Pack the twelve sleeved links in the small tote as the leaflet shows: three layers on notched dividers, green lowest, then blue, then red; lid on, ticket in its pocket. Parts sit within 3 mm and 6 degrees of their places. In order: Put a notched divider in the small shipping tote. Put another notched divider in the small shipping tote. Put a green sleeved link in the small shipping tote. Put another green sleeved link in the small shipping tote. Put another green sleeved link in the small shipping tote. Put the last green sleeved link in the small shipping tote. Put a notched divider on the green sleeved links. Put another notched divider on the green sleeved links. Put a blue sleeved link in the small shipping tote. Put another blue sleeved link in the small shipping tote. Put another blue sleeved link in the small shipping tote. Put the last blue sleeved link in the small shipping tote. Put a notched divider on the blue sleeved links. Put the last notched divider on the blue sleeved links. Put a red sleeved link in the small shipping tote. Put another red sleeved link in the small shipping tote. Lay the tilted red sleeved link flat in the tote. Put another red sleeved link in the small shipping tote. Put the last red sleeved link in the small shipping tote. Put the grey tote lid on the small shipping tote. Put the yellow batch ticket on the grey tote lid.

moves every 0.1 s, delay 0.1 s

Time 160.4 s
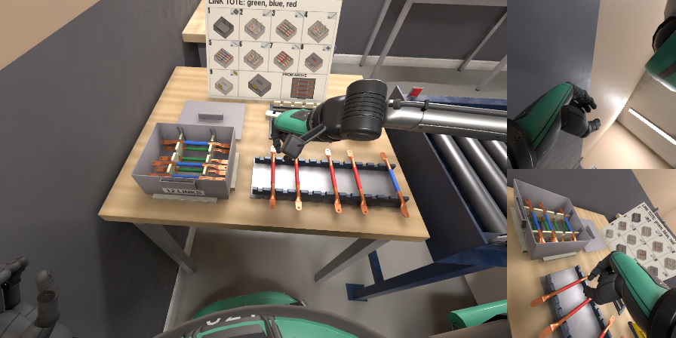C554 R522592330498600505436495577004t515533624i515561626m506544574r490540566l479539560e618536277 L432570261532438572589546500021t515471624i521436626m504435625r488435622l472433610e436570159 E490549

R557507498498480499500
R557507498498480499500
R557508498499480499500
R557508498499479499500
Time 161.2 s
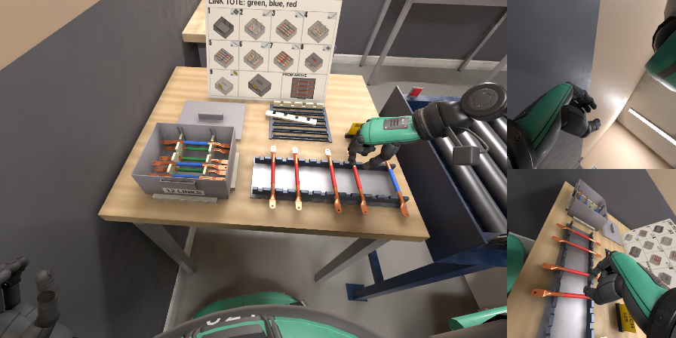C554 R568598329499600501405499532004t515533624i515561626m506544574r490540566l479539560e627528251 L432570261532438572589546500021t515471624i521436626m504435625r488435622l472433610e436570160 E490549

R551511497498481499500
R544511498498483499500
R535511498499487499500
R524510498499491499500
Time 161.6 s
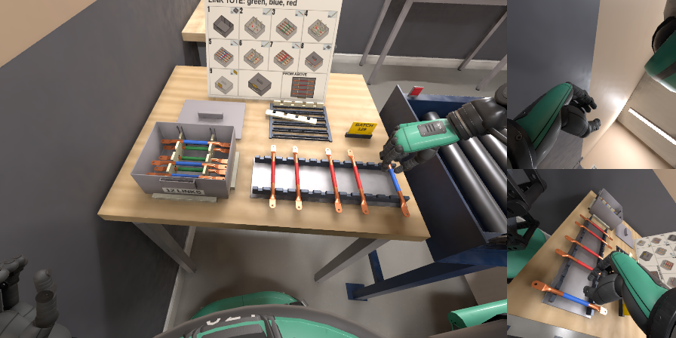C554 R585604325499600500401499511004t515533624i515561626m506544574r490540566l479539560e625530248 L430571260533438571589546499021t515471624i521436626m504435625r488435622l472433610e433571158 E490549

R515509499499494499500
R507506500
R502503500
hold
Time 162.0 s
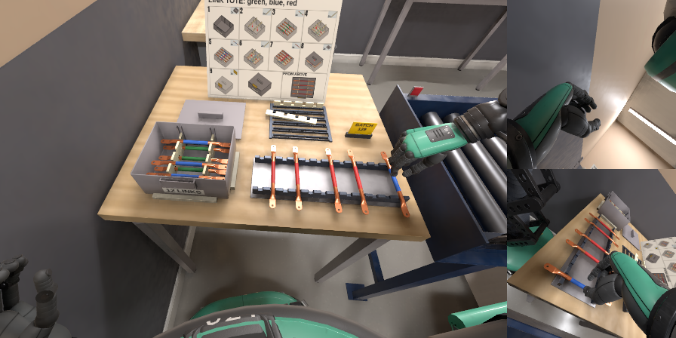C554 R589606325500600499400500506004t515533624i515561626m506544574r490540566l479539560e625531250 L430571260533438571589546499021t515471624i521436626m504435625r488435622l472433610e433571158 E490549

hold
hold
R501505500
R501510500
R500514500
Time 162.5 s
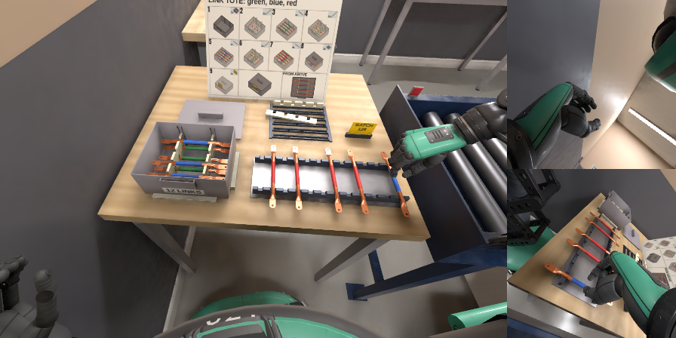C554 R589608324500600499400500506004t515533624i515561626m506544574r490540566l479539560e625531250 L430571260533438571589546499021t515471624i521436626m504435625r488435622l472433610e433571158 E490549

R500513500
R500510500500499499500
R500506500
R500503500
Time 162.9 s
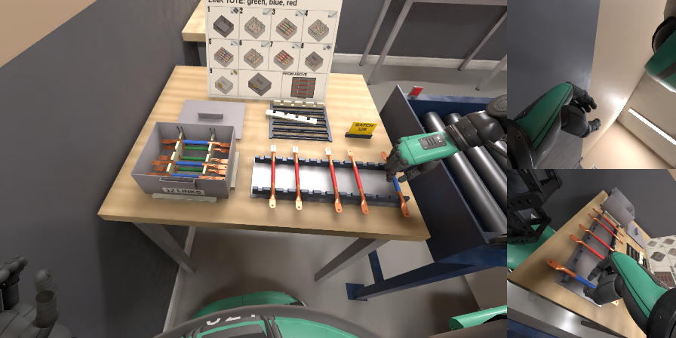C554 R589612324501600499400501505004t515533624i515561626m506544574r490540566l479539560e625532252 L430571260533438571589546499021t515471624i521436626m504435625r488435622l472433610e433571158 E490549

hold
R500500500
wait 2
Rt501505500i501494500
hold
Rt500505500i501493500
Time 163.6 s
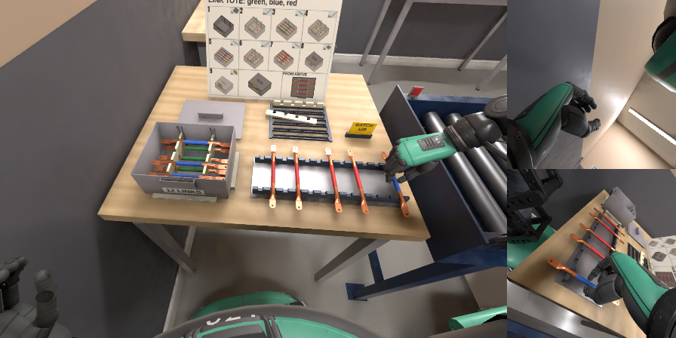C554 R589613324501600499400501505001t515535624i516559626m506544574r490540566l479539560e624532252 L430571260533438571589546499021t515471624i521436626m504435625r488435622l472433610e433571158 E490549

Rt500501500i500497499
Rt500505498i501493497m500500498r500500499l500500499
Rt501508497i502491496m500500497r500500497l500500497
R500497500
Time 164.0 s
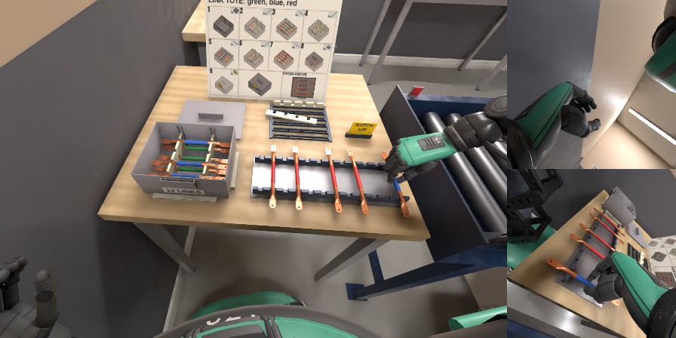C554 R589613324501600499400501505000t515535625i516557626m506544574r490540566l479539560e625532252 L430571260533438571589546499021t515471624i521436626m504435625r488435622l472433610e433571158 E490549

R500490500t501509497i501491497m500500497r500500497
R500488500m500500497r500500497l501500498
Rm500500497l501501498
Rt501508498m500500497r500500497l501501498
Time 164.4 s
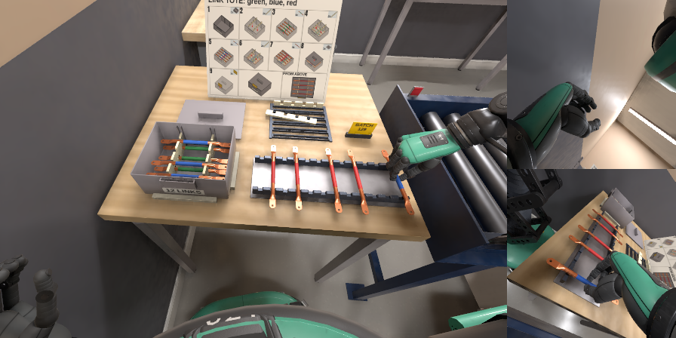C554 R589610324501600499400501506000t515536624i516556625m506544570r491540562l479539556e625531251 L430571260533438571589546499021t515471624i521436626m504435625r488435622l472433610e433571158 E490549

Rm500500497r500500497l500500498
hold
R500499500m500500498r499501498l501499499
Rm500500498l501499500
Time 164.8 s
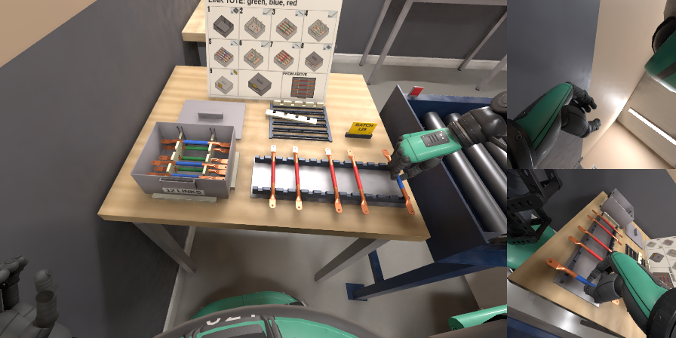C554 R589610324501600499400501505000t515536624i516556625m506544567r491540559l479539554e625531251 L430571260533438571589546499021t515471624i521436626m504435625r488435622l472433610e433571158 E490549

hold
hold
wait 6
R497495500500501500500
R492491501500503500500
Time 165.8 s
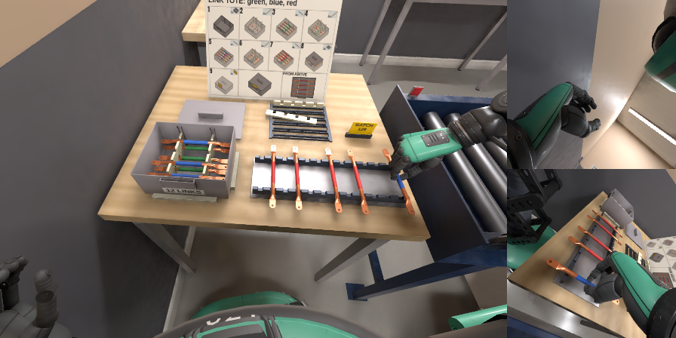C554 R589610324501600499400501506000t515536624i516556625m506544565r490540558l479539554e625531251 L430571260533438571589546499021t515471624i521436626m504435625r488435622l472433610e433571158 E490549

R481486503501507501500
R469484504501511501500
R457484506500515500500
R448485507500518500500
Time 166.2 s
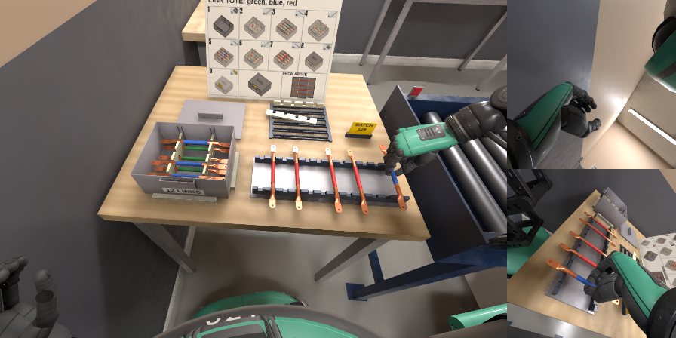C554 R580604326500600500401501517000t515536624i516556625m506544565r490540558l479539554e625530249 L430571260533438571589546499021t515471624i521436626m504435625r488435622l472433610e433571158 E490549

R443486508500519500500
R442487508501520501500
R442489508501521501500
R442490507501521501500
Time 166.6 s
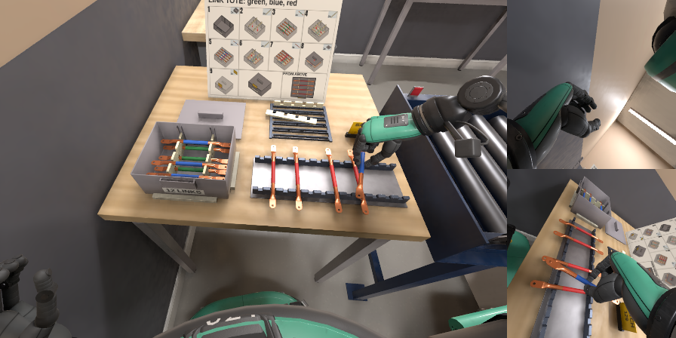C554 R561600328501600499408501539000t515536624i516556625m506544565r490540558l479539554e624531252 L430571260533438571589546499021t515471624i521436626m504435625r488435622l472433610e433571158 E490549

R442490508501521500500
R441491508500521500500e487508540
R441491509501521500500
R442491509501521500500
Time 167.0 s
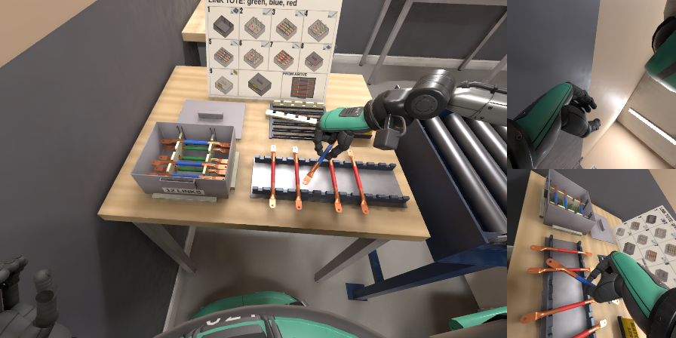C554 R538596331500600499423501563000t515536624i516556625m506544565r490540558l479539554e621534264 L430571260533438571589546499021t515471624i521436626m504435625r488435622l472433610e433571158 E490549

R442493508501521500500
R441493508501521500500
R441493508501521500500
R441493508500521500500e443509551
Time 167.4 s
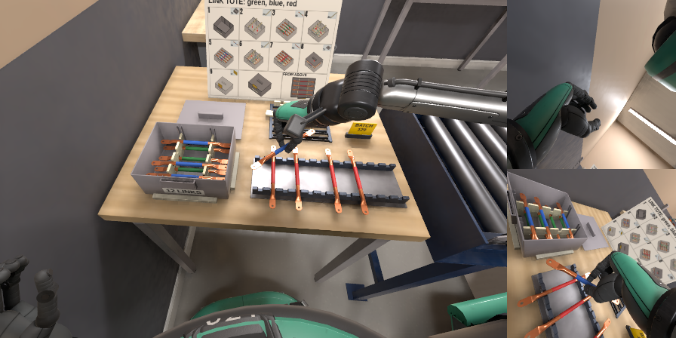C554 R511593335500600500446500584000t515536624i516556625m506544565r490540558l479539554e603540290 L430572260533438571589546499021t515471624i521436626m504435625r488435622l472433610e433571158 E490549

R441494508500521500500e436506546
R441495508501521500500e430504540
R441497508501522500500
R441497508501521500500
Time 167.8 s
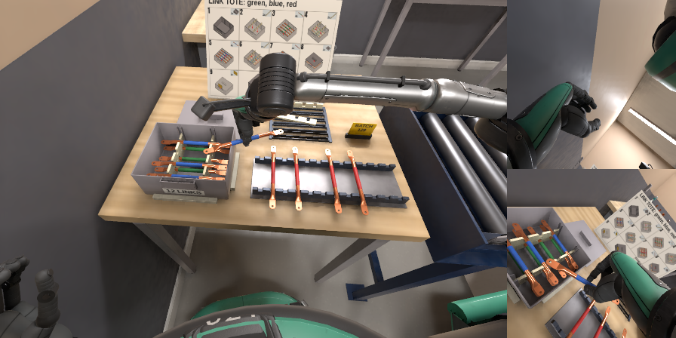C554 R488589340500600500471500596000t515536624i516556625m506544565r490540558l479539554e577541310 L432570261532438572589546500021t515471624i521436626m504435625r488435622l472433610e436570159 E490549

R443500507501520500500
R448503506501518499500
R458507504501515499500e443502501
R468510504501512500500e457501498
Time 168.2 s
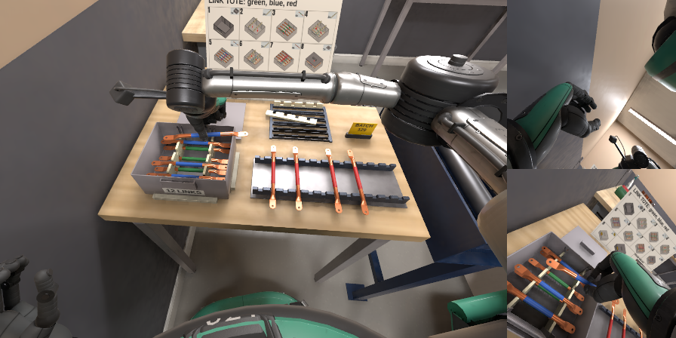C554 R466591341501600500499500600000t515536624i516556625m506544565r490540558l479539554e549544310 L430572260533438571589546499021t515471624i521436626m504435625r488435622l472433610e433571158 E490549

R482511503
R492510501500503500500
R498505501
hold
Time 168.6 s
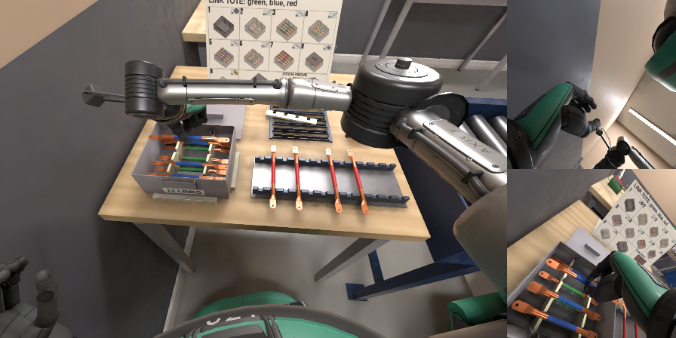C554 R459595342501600501508499600000t515536624i516556625m506544565r490540558l479539554e542545309 L430572260533438571589546499021t515471624i521436626m504435625r488435622l472433610e433571158 E490549

R500500500
hold
hold
R500504499500501501500
R500510499
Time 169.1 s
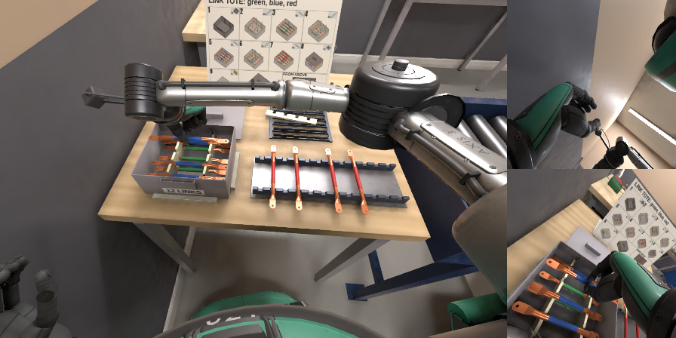C554 R459596342501600501508499600000t515536624i516556625m506544565r490540558l479539554e542545309 L430572260533438571589546499021t515471624i521436626m504435625r488435622l472433610e433571158 E490549

R501517499500501501500
R500521500
R500521500
R500518500
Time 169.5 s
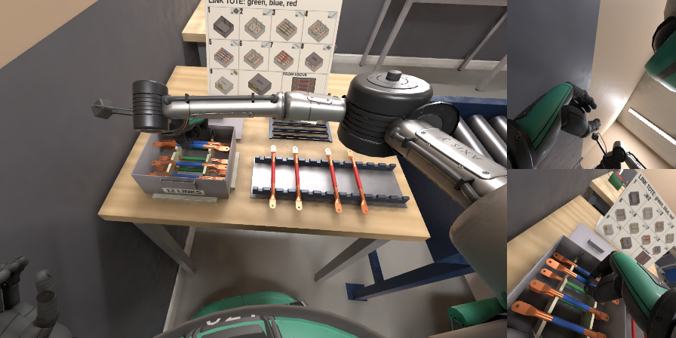C554 R458603341500600501509499600000t515536624i516556625m506544565r490540558l479539554e542549308 L430572260533438571589546499021t515471624i521436626m504435625r488435622l472433610e433571158 E490549

R500514500
R500511500
R500508500
R501506500
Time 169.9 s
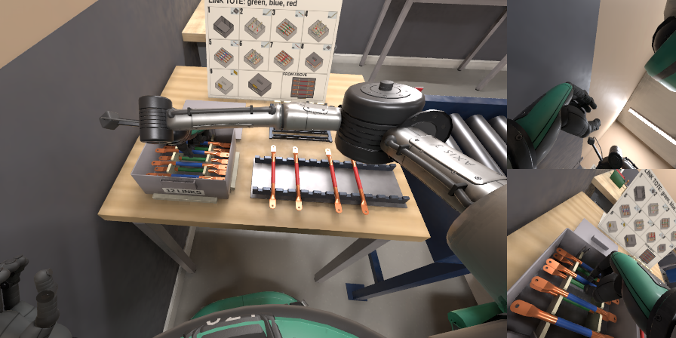C554 R458608341500600501509499600000t515536624i516556625m506544565r490540558l479539554e541552308 L430572260533438571589546499021t515471624i521436626m504435625r488435622l472433610e433571158 E490549

hold
hold
hold
Rt501504499i501496499
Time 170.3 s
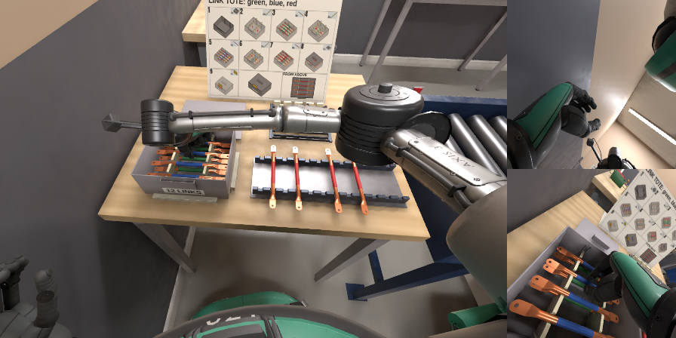C554 R459609341500600501509499600000t515536624i516556625m506544565r490540558l479539554e541552308 L430572260533438571589546499021t515471624i521436626m504435625r488435622l472433610e433571158 E490549

Rt500499500i500499500l500500501
Ri500501500l500500501
R500501500t500498500i500502500l501500500
Rt500498500i500502500l501500500
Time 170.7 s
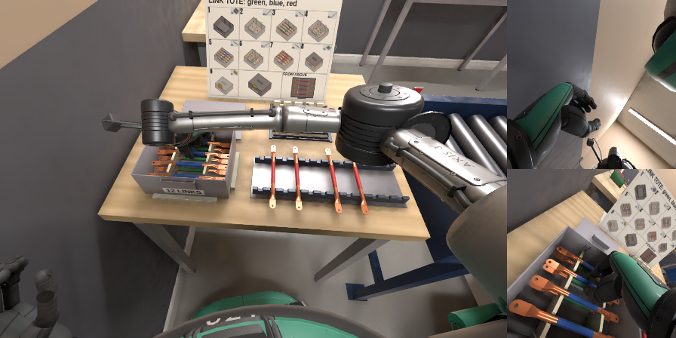C554 R459609342500600501509499600001t515534625i516557626m506544565r490541558l479539554e542552308 L430572260533438571589546499021t515471624i521436626m504435625r488435622l472433610e433571158 E490549

Rt500497500i499503500
Rt500498500i499503500m500500501r500500501
Rt500499500m500501503r500499503l500500502
Rm500500504r500498503
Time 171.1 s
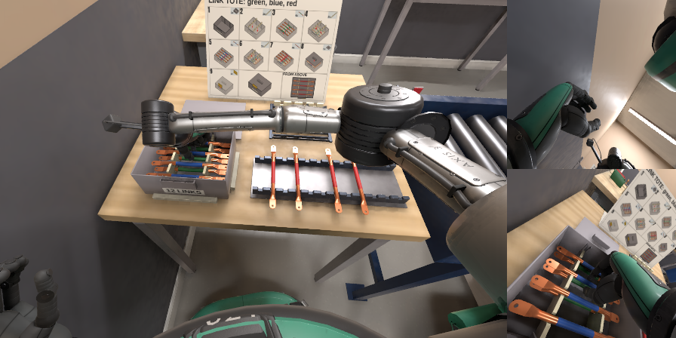C554 R459609341500600501509499600005t515532625i515560626m506544566r490540559l479539554e541552307 L430572260533438571589546499021t515471624i521436626m504435625r488435622l472433610e433571158 E490549

Rt500501500m500500504r500500505l500501504
R500497500m500501504l500500503
R500492500m500500502r500501503l500500503
R503484502m500500502r500500502e503490503
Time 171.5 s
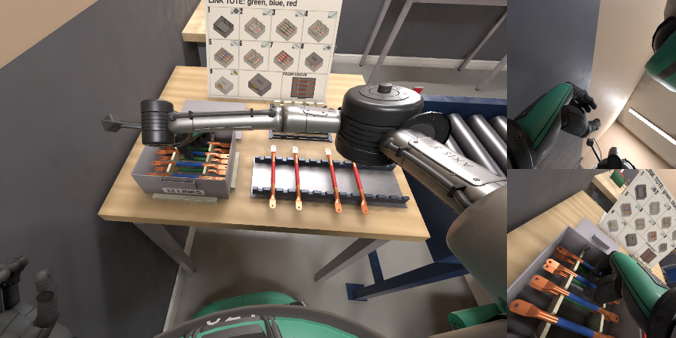C554 R459608341500600501509499600005t515533625i515561626m506545571r490540564l479539558e542552308 L430572260533438571589546499021t515471624i521436626m504435625r488435622l472433610e433571158 E490549

R509475505500501500500m500500502r500500502e509486505
R519469510500502500500m500500502e518484506
R531468516499502500500
R539468521499503500500m500499501
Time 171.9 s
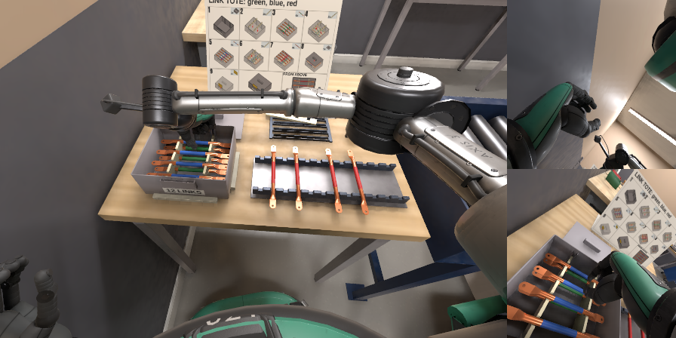C554 R465597345500600501511499599005t515533625i515561626m506545573r490540566l478539559e548546310 L430572260533438571589546499021t515471624i521436626m504435625r488435622l472433610e433571158 E490549

R543471523500503500500m500499501
R544473523500503500500
R545475524500503500500m500500501e536486498
R544478523499504500500e534487496
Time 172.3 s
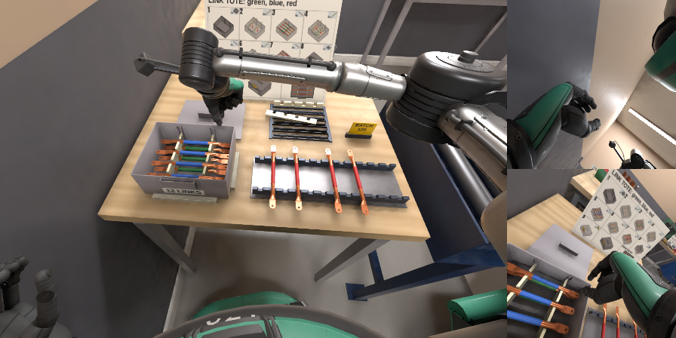C554 R483586355499600501515499599005t515533625i515561626m506544574r490540566l478539559e563541310 L430572260533438571589546499021t515471624i521436626m504435625r488435622l472433610e433571158 E490549

R542480523499504500500e530489495
R537486520499503500500e525493495
R531490517500502500500
R522497512500502500500
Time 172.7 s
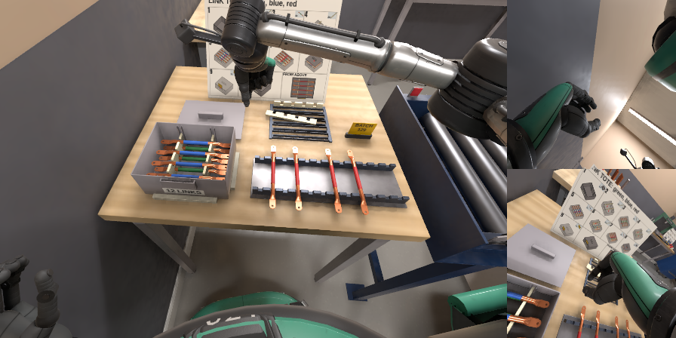C554 R498579365499600500518500598005t515533625i515561626m506544574r490540566l478539559e575536311 L432570261532438572589546500021t515471624i521436626m504435625r488435622l472433610e436569159 E490549

R513502507
R506505503
hold
hold
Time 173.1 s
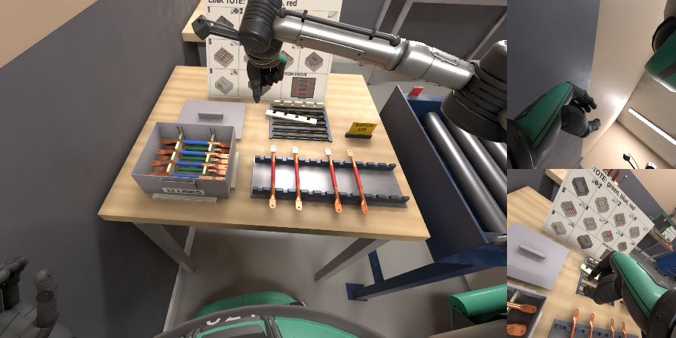C554 R502581365499600500521500598005t515533625i515561626m506544574r490540566l478539559e576538307 L430572260533438571589546499021t515471624i521436626m504435625r488435622l472433610e433571158 E490549

hold
Rt500499500i500502500
Rt500489502i499513502
Rt500474502i499529502
Rt500462499i499537499
Rt501465497i501532496
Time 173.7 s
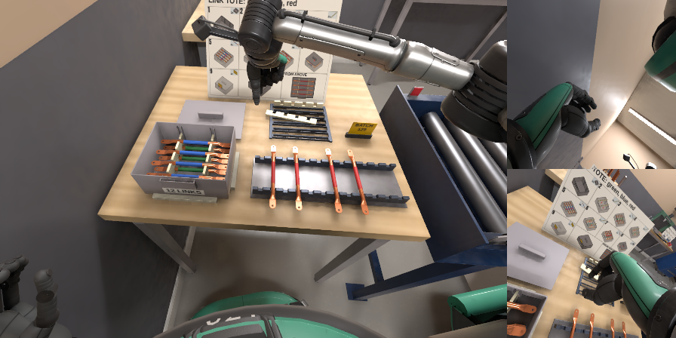C554 R502581365499600500521500598021t515523626i515574628m506544574r490540566l478539559e576538307 L430572260533438571589546499021t515471624i521436626m504435625r488435622l472433610e433571158 E490549

hold
Rt500490498
hold
hold
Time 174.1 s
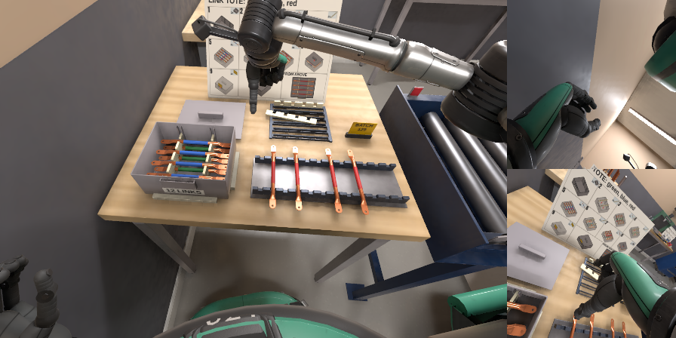C554 R502581365499600500521500598071t515488623i515605624m506544574r490540566l478539559e576538307 L430572260533438571589546499021t515471624i521436626m504435625r488435622l472433610e433571158 E490549

R502495501t500502501i500497501
R505493504t500508501i500492501
R514498511500501500500t500513501i500488501
R522509518t500514501i499489500
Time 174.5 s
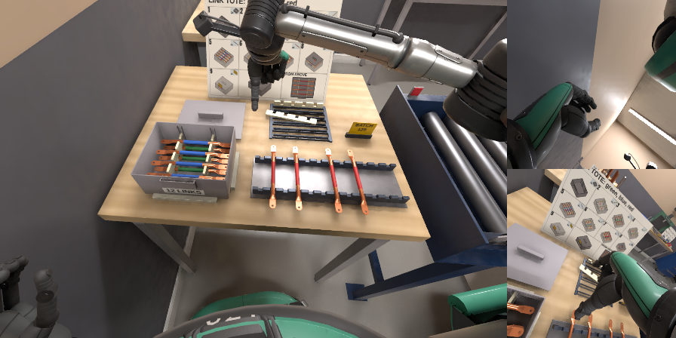C554 R504580367499600500521500598061t515494624i515596627m506544574r490540566l478539559e577538307 L430572260533438571589546499021t515471624i521436626m504435625r488435622l472433610e433571158 E490549

R530521524500502500500
R533530527500502500500t500504499i500493491
R535537528500502500500t500500497i501489483e511509494
R533538528501502500500t500504493i501489483
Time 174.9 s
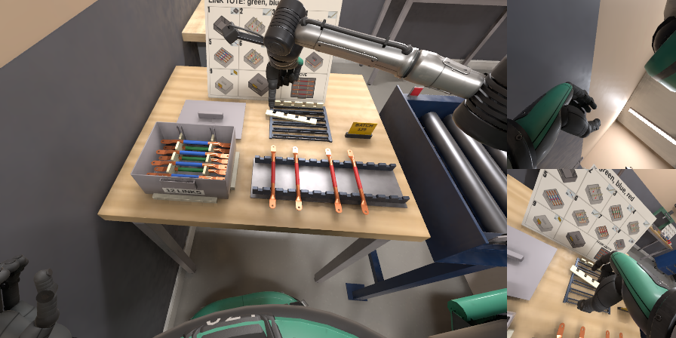C554 R514588376499600499523501597046t515504625i515585622m506544574r490540566l478539559e581541305 L430572260533438571589546499021t515471624i521436626m504435625r488435622l472433610e433571158 E490549

R531537525501502499500t500510486i501491489
R527536522t501511484i501497497
R521532517500501500500t501510488i501496500
R515527513t500506496i500499500
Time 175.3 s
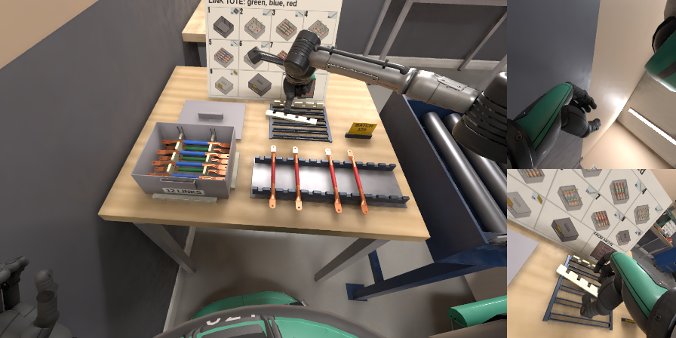C554 R526603385500600499525501597030t516515610i516575608m506544574r490540566l478539559e583545303 L430572260533438571589546499021t515471624i521436626m504435625r488435622l472433610e433571158 E490549

R508519507501501500500t499500501i500496499m500500499r500500499
R504512503t500502499i500498500m500499500r500500501
R501505501t500497500i500499500r500500501
Rt500501499i500498500m500500499r500500499l500500499
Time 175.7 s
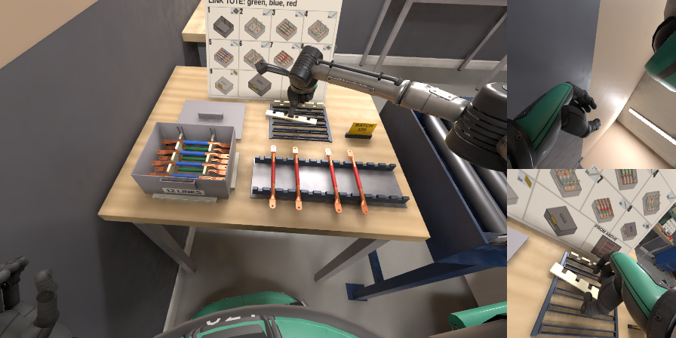C554 R530611388500600500526500597024t516518608i517572607m506543574r490540566l478539559e582548303 L430572260533438571589546499021t515471624i521436626m504435625r488435622l472433610e433571158 E490549

Rt500502498i500499500m499500500r500501500l500500501
hold
Rt501505498i501497499m500500498r500500499l501500499
R500501500t501500500i500500501m501500500r500499500l501500500
